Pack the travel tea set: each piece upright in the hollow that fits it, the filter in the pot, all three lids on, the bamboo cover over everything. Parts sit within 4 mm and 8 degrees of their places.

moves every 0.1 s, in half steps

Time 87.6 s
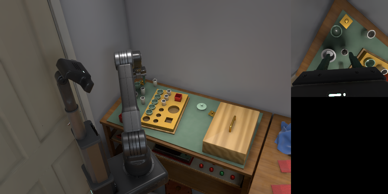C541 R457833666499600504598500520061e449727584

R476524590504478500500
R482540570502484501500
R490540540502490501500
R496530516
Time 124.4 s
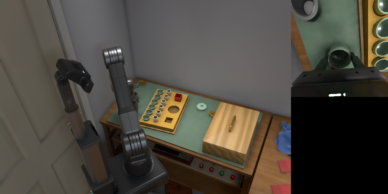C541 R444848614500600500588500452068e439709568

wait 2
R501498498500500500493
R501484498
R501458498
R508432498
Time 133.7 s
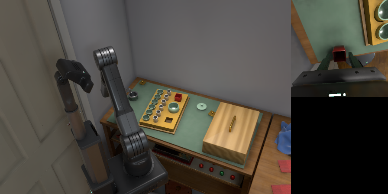C541 R431844600500600499581500441058e431702557

R501520498
R503512499
R503506499
hold
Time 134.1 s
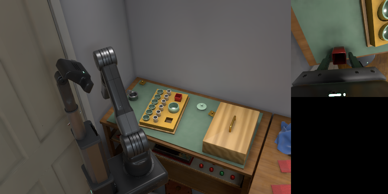C541 R431846600500600500581500441058e431704560

hold
R501498498501500498476
hold
hold
R501500498
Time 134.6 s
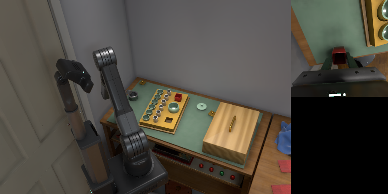C541 R431846599501600500581499441043e430704559

hold
hold
R501496498499500502492
R501472498
R505444498
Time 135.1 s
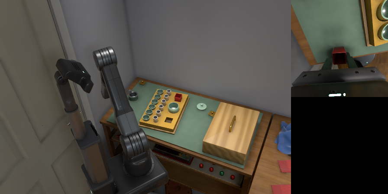C541 R431844600500600499581500441041e431703558

R519420494
R539414491500498500500
R566426488500494500500
R586448485500492500500
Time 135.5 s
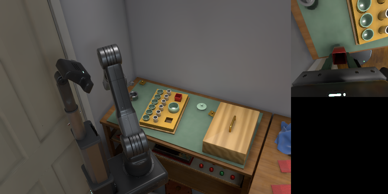C541 R439827598500600500582500443041e440692546

R598470483501490498500
R604484481501490498500
R606492480501490498500
R607498478498490499500
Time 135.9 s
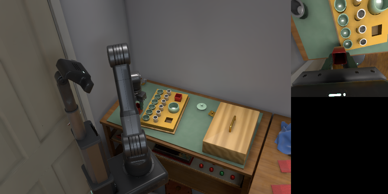C541 R461823594499600500586501449041e452688541

R606500480498490499500
R608500481501490498500
R608500481501490498500
R604502479501492498500
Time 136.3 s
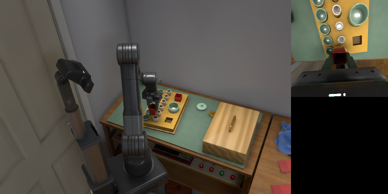C541 R484823589499600500590501456041e463688541

R596502482499492497500
R583504486499492497500
R556504489501494498500
R534504491
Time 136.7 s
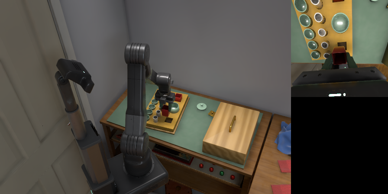C541 R501824586500600500592500461041e471689541

R519504494500498500500
R510504499
hold
hold
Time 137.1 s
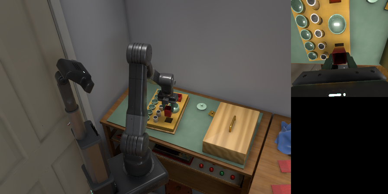C541 R504825586499600500592500462041e473690542

hold
hold
hold
R497500496
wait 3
R501518498
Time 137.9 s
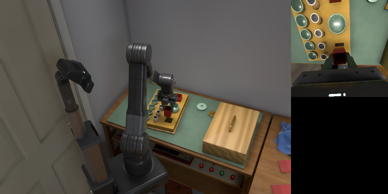C541 R503825586500600500592500461041e473690542

R501536498
R501548498
R499546497
R499536497
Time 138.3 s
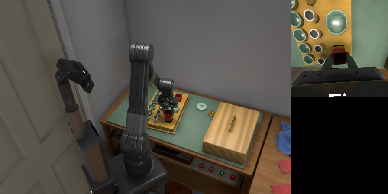C541 R503834586500600500592500461041e475695550

R499526497
R499526497
R499528497
R501522498
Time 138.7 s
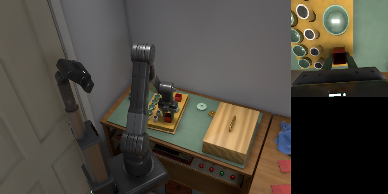C541 R503840586500600500592500461041e477698555

R501512498
R499504497
R499500497
hold
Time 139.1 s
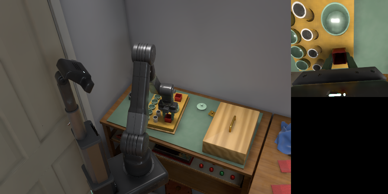C541 R503842586500600500592500462041e477700556

hold
R499500497500500500540
R499500497500500500540
R499500497500500500540
R501500498500500500540
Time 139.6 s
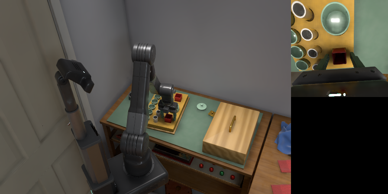C541 R503843586500600500592500462078e477700557

hold
hold
hold
hold
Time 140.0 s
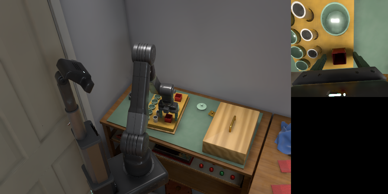C541 R504843586500600500592500462086e478700557

hold
hold
R499484497
R499458497
R492444507
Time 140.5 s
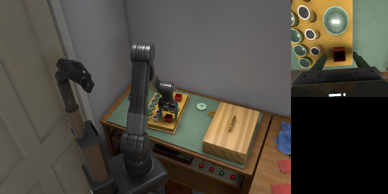C541 R503837586500600500592500461086e476697553

R478444524
R459460546
R442480564
R432494575
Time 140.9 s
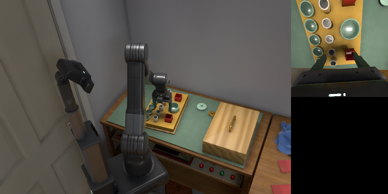C541 R495830595500600500592500462086e470694551

R429498580
R429498580
R429498580
R429498580
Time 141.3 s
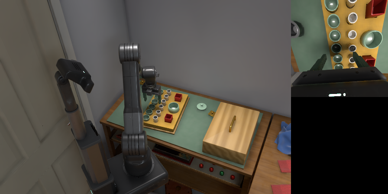C541 R478830615500600500592500461086e461699558

R429500580
R432500579
R432498579
R430498578
